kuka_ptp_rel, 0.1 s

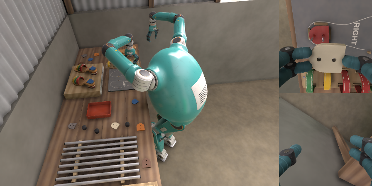R joints 101 93 -86 66 -73 82 97, 515 -576 115, 1 1 -100, 23 97 1, 78, tips 0 -48 145, 12 47 147, -12 47 146. L joints 127 20 -89 78 -74 79 121, 453 -125 101, -1 1 -100, 79 62 -1, 43, tips 0 33 131, 12 -27 130, -12 -27 130. Torso joints 402. Base. Camera -348 818 956, 43 -56 -71, -82 -58 -4

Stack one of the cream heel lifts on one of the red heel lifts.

R: GRIP(78.1)
L: PTP_REL {A1 -0.53, A2 -1.28, A3 -0.47, A4 -1.00, A5 -0.63, A6 -0.73, A7 0.81}
L: GRIP(28.4)
